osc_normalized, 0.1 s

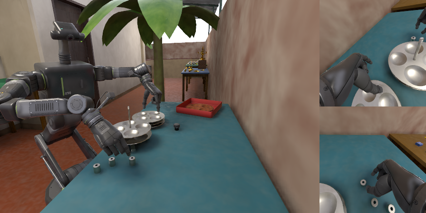R 717 -151 75, 11 41 -91, 97 -26 0, 22, tips 15 20 124, 15 71 125, 6 43 73, -10 40 66, -21 39 59. L 592 155 133, -1 -20 -98, -100 1 1, 56, tips 15 2 125, 15 -95 126, 6 -44 74, -10 -40 66, -21 -40 59. Base. Camera 1155 -502 407, -58 76 -30, 80 60 -3

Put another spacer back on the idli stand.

[0.000, 0.021, -0.045, 0.000, 0.000, 0.000, 0.55, 0.000, 0.000, 0.000, 0.000, 0.000, 0.000, 0.000, 0.000, 0.000, 0.000, 0.000, 0.000, 0.000, 0.000, 0.000, 0.000, 0.000, 0.000, 0.000, 0.000, 0.000, -0.17, 0.000, 0.000, 0.000, 0.000, 0.000, 0.000, 0.000, 0.000, 0.000, 0.000, 0.000, 0.000, 0.000, 0.000, 0.000, 0.000, 0.000, 0.000]
